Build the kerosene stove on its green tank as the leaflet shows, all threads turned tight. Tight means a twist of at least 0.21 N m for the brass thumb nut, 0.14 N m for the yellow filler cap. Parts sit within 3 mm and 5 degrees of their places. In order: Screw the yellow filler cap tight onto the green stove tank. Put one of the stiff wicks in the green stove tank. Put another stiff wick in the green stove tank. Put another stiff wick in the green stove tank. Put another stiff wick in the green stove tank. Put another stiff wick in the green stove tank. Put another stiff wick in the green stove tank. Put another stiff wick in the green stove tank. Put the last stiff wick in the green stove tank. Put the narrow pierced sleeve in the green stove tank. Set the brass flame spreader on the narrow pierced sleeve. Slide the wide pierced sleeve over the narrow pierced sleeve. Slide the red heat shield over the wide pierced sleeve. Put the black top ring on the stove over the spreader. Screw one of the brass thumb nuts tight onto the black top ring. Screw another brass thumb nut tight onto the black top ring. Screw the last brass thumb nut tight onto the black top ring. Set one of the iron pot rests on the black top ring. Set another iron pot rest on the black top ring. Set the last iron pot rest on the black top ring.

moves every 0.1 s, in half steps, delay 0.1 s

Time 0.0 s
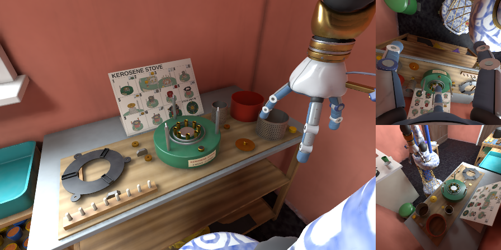C536 R557567333500600500402500483142t500418647i571541647m429541647e535485256

hold
B503500504
B511501513
B521503526
B531505539
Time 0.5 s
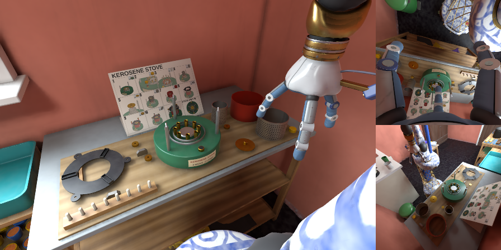C536 R555566336500600500402500480142t500418647i571541647m429541647e535485258

B538506548
B542507554
B543507555
B541506553
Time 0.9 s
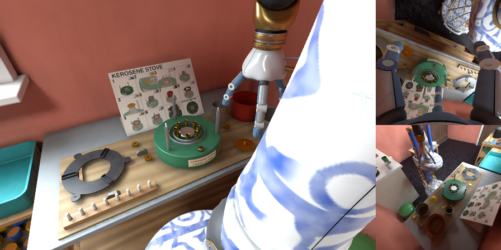C536 R537567354500600500406500467142t500418647i571541647m429541647e529485273

B537505547
B530505538
B520503525
B509501511
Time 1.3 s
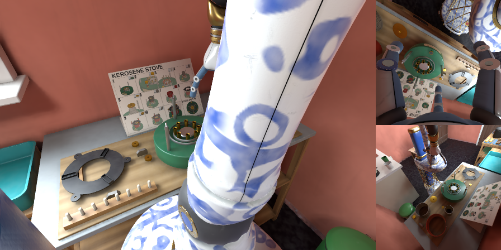C536 R518567368501600500411501455142t500418647i571541647m429541647e520485287

B502495502
B500486499
B502475500
B503465500
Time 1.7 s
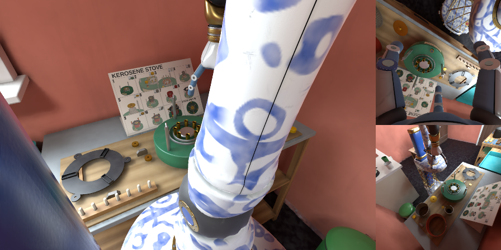C536 R520567370501600500411501454142t500418647i571541647m429541647e521485290

B504456500
B504450500
B505445501
B505443501
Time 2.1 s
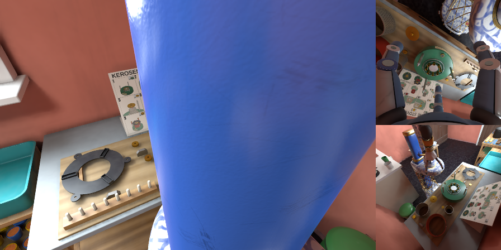C536 R536567381501600500411501454142t500418647i571541647m429541647e535485299

B505444500
B504447500
B504452500
B504459500
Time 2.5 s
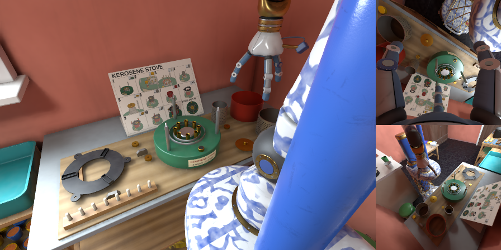C536 R555567393500600500411500454142t500418647i571541647m429541647e555485312

B503468500
B502479500
B501490500
hold
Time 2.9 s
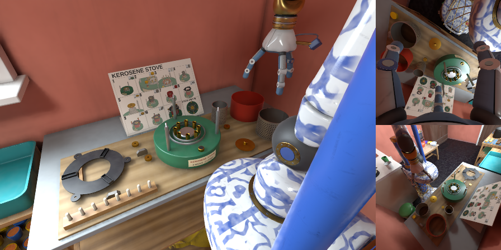C536 R565567400500600500411500454142t500418647i571541647m429541647e567485319

hold
hold
hold
R520514502500502500500t500502500i499499500m501499500
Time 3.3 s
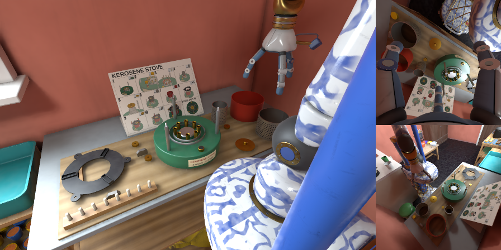C536 R565567400500600500411500454142t500418647i571541647m429541647e567485320

R537528504500504500500t500507500i494497500m506497500
R551538506500508500500t500512500i490494500m510494500
R556540507500510500500t500511500i490495500m510495500
R556542507500510500500t500509500i491495500m509495500
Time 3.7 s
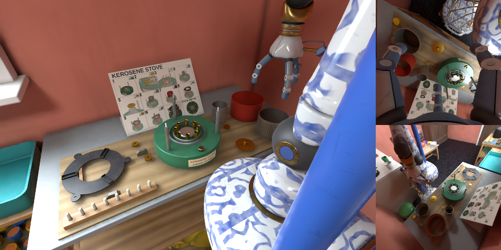C536 R573573401500600500409500457129t500427647i563536647m437536647e566485322

R556542510500512500500t500506500i491495500m509495500
R556542513501512499500t500505500i491494500m509494500
R554542515501514499500t500505500i491495500m509495500
R553544516501514499500t500506500i491495500m509495500
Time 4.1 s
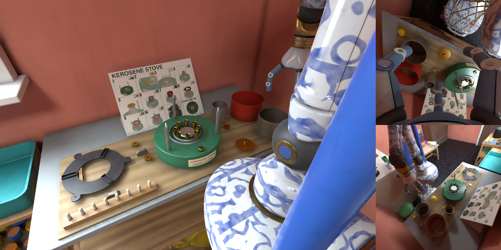C536 R585582403500600500406500465108t500436647i553530647m447530647e561485331

R553544519501514499500t500507500i491495500m509495500
R553544522500514500500t500508500i490494500m510494500
R551544525500516500500t500508500i490494500m510494500
R548544528501516499500t500508500i490494500m510494500
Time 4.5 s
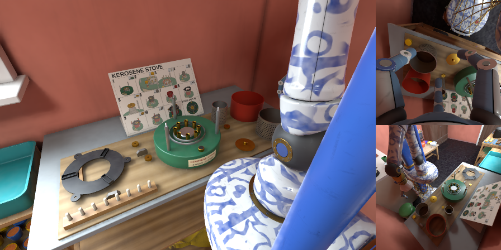C536 R596591407500600500403500475086t500444647i542524647m458524647e555487347

R545544531501516499500t500508500i490494500m510494500
R543542534501516499500t500508500i489494500m511494500
R540542539501516499500t500511500i495497500m505497500
R536542544503514500500t500512499i495497499m505497499
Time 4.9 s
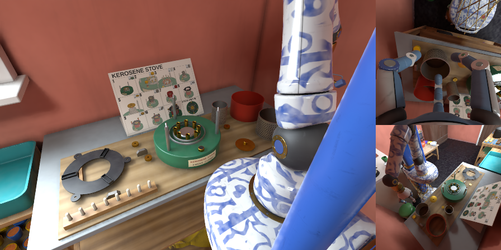C536 R606600413500600499401500487061t500454647i530518647m470518647e555493364

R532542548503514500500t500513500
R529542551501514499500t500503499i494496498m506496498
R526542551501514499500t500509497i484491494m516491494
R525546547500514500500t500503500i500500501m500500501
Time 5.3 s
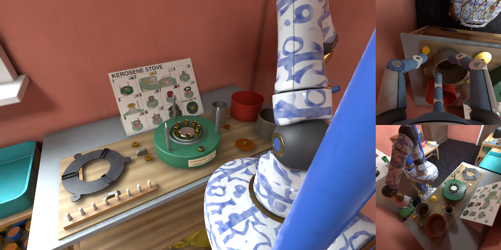C536 R612610423500600500400500497046t500465646i526515646m474515646e558502377

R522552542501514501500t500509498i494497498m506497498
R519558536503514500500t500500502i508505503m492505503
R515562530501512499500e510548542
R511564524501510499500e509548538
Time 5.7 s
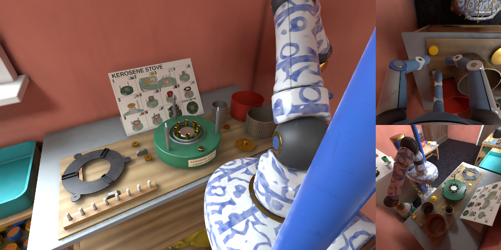C536 R616621432500600500400500507037t500471646i522513645m478513645e563512388

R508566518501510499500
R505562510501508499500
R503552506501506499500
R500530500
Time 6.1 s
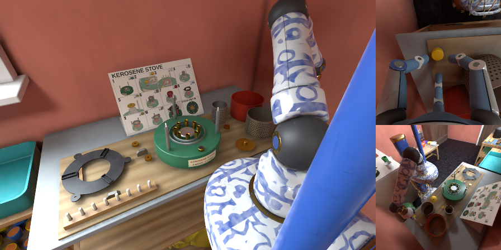C536 R618634435500600500401500513045t500469647i526516646m474516646e565522395

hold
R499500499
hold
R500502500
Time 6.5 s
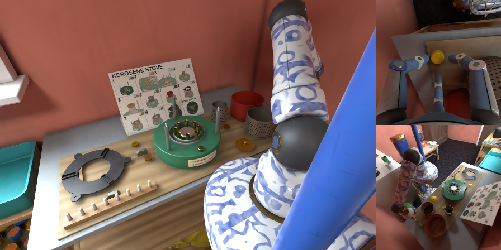C536 R618637435500600500401500514045t500469647i527516646m473516646e566524396

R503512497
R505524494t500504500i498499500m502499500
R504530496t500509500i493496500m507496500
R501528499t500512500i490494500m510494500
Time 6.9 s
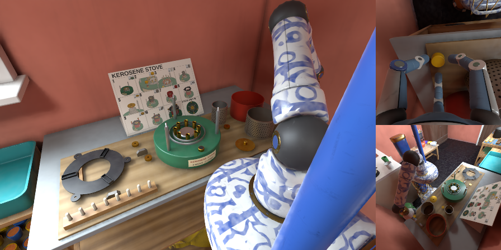C536 R619641434500600500401500514043t500471647i526515647m474515646e567525397

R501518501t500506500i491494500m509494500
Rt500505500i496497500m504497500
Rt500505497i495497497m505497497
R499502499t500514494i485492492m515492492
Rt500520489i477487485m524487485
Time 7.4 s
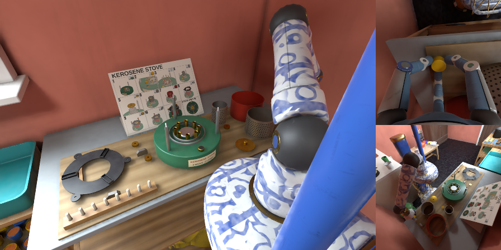C536 R619643434501600500401500514028t500479647i520511647m480511647e568527398

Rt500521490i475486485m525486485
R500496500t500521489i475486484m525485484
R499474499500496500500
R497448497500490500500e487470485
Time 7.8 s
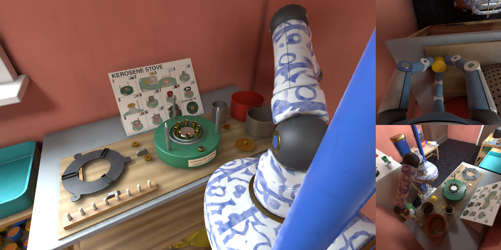C536 R619644434500600500401500514025t500481646i518511646m481511646e568527398

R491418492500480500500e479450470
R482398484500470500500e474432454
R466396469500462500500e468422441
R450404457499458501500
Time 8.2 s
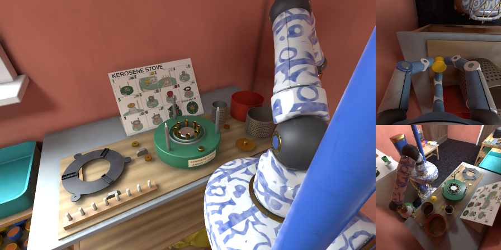C536 R617628432501600501400501500025t500481646i518511646m481511646e564517391

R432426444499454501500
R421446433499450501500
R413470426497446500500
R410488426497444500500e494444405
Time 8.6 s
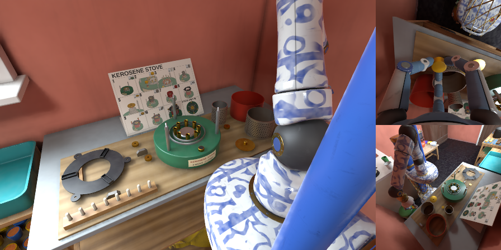C536 R604612422500600501405500469025t500481646i518511646m481511646e557500375

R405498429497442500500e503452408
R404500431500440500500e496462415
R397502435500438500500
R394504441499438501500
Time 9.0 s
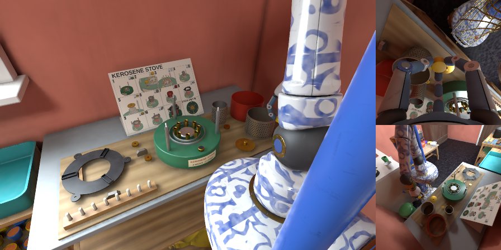C536 R585611407500600501425501433025t500481646i518511646m481511646e556490356

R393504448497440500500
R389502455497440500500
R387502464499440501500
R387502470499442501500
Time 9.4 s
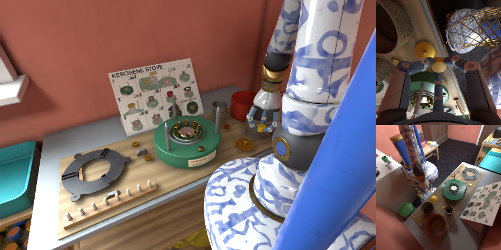C536 R562611396501600500461501408025t500481646i518511646m481511646e554486343

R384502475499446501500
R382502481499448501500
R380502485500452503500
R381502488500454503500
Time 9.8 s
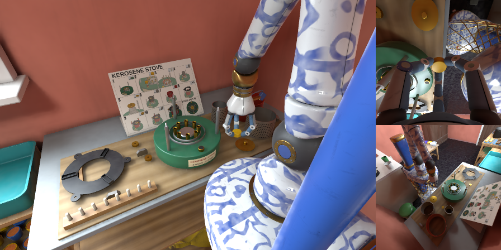C536 R539612390501600500500500400025t500481646i518511646m481511646e551486339

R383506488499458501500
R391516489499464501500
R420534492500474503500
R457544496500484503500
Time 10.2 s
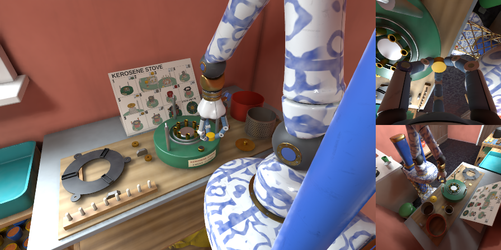C536 R515613387501600500530500405025t500481646i518511646m481511646e543487343

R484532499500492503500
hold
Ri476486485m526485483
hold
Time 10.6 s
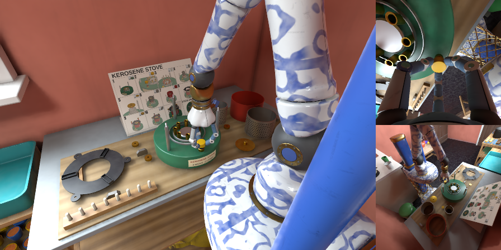C536 R509620387500600500538500407025t500481646i518511646m481511646e537490348

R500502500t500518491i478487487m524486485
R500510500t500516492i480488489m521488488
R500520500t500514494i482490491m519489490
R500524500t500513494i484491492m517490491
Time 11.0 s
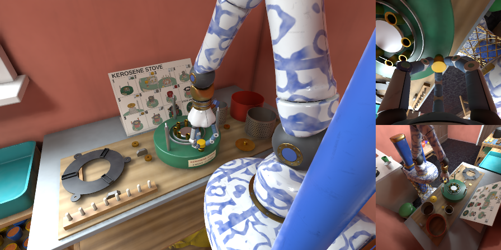C536 R509620387500600500537501407025t500481646i518511646m481511646e537490349

R500524500t500512494i485491492m516490491e494510524
Rt500512495i485492493m515490492
Rt500511495i486492493m515491492
R500502500m514491493
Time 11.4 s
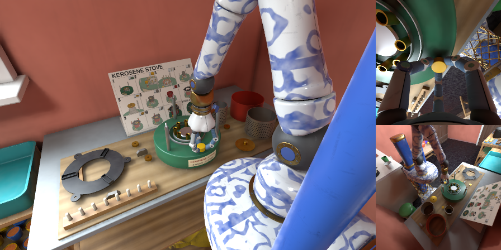C536 R509625387500600500537500407026t500481646i518511646m481511646e536492353

Ri487492494
R500502500500508500500i487493494
R501502501500546500500e500502503
R501502501500590500500
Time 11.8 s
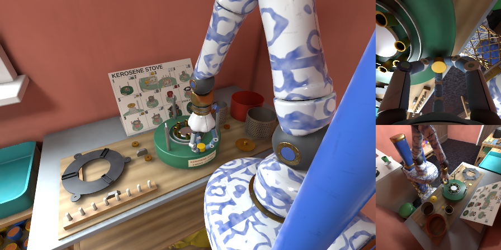C536 R509625387500600500532500405026t500481646i519511646m481512646e535492353

R501502501500614500500t500510496
R500502500500620500500
R501502499499620501500
R501502499499620501500
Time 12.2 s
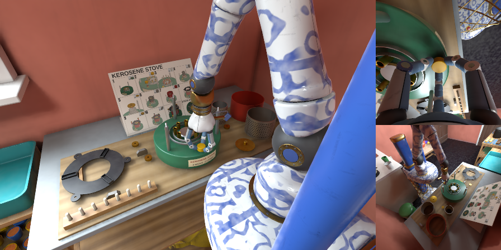C536 R510625387500600501455500411026t500480646i519511646m482512646e534492351

R500500500499620499500e474502484
R500500500499620499500
R499502499500620500500m512490494
R501502499500620500500
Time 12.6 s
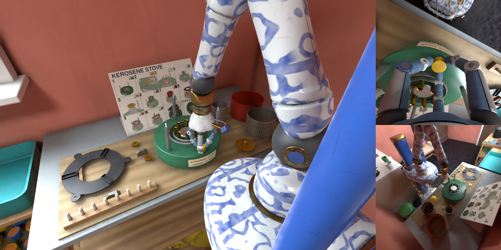C536 R510625386500600500403500475026t500480646i519511646m482512646e529492348

R500500497500618500500e474506481
R499500499499618499500
R499502499499618499500
R499502499500618500500
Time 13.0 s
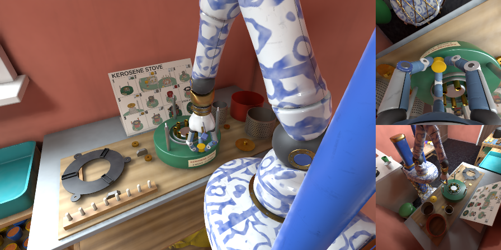C536 R510625386501600500417501556026t500480646i519511646m481511646e525493345

R500500497500618500500
R498500496500618500500e469512477
R497502497499618499500
R497500497499618499500
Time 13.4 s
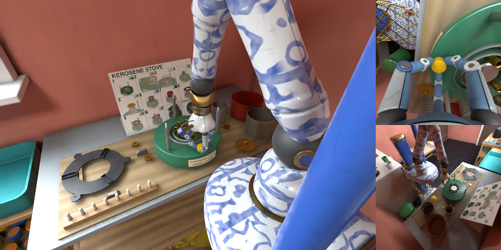C536 R510625386501600500488500599026t500481646i518511646m481511646e519494341

R499500499497618500500e465516476
R497502497500618500500
R497502497500618500500
R497500497499618499500
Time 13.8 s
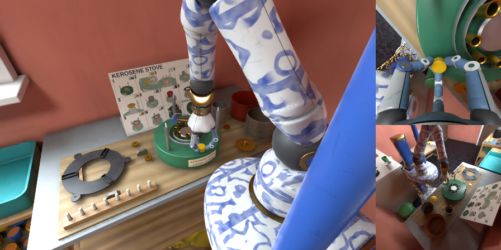C536 R510625386500600500567500575026t500481646i518512646m481512646e512498336

R499500499499620499500e455528472
R499502499499620499500
R499502499499618499500
R499500499497618500500t500507497i490494496m510492495e459536473
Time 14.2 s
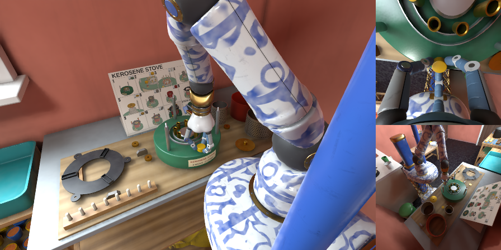C536 R510625387500600500600500499026t500481646i519512646m482512646e503503331

R497500497499618499500t500502499i496498499m503497499
R497500497499610499500t500499500i500501500m499500500
R500500497499572499500t500499500i500501500m498500500
R500502497t500498500i499502499m497501500
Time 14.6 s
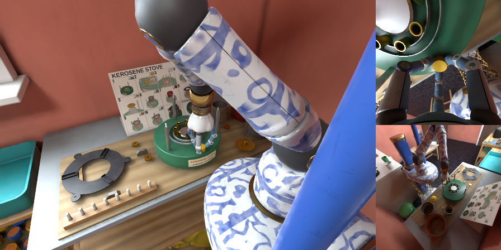C536 R509625387500600501569500428029t500480646i522512647m482513646e496510325

Rt500498500i500502499m497502500
Rt500493500i503503499m494503500
Rt500492500i505504500
R500500500500492500500m496501500
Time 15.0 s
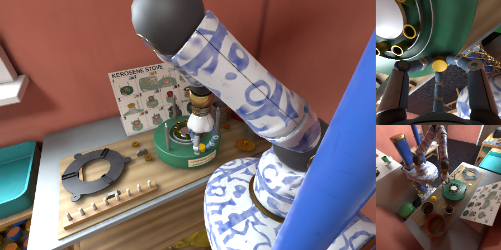C536 R509625387500600500565500424037t500475647i524514646m477515646e494511325

R500500500501456501500i502501500
R500498500501416501500i500499500e526474516
R501498499500396500500i499499500
R501500499500390500500
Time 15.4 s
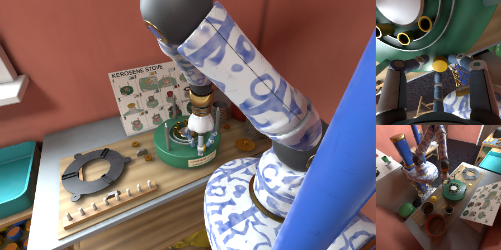C536 R509625386500600500589500455044t500470647i527516646m475515646e497508326

R501500499501392501500
R501500499500390503500e536472522
R501500499501390501500
R501500501501392501500
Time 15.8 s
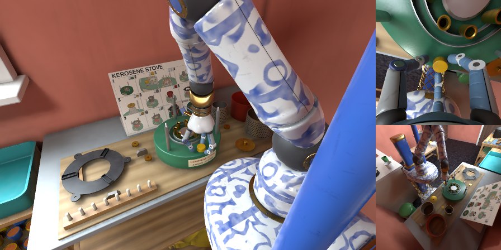C536 R510625386500600500595500532044t500470647i526515646m474515646e505502331

R501500501501392501500
R501500501500390500500
R501500501500390500500
R501500501501390501500
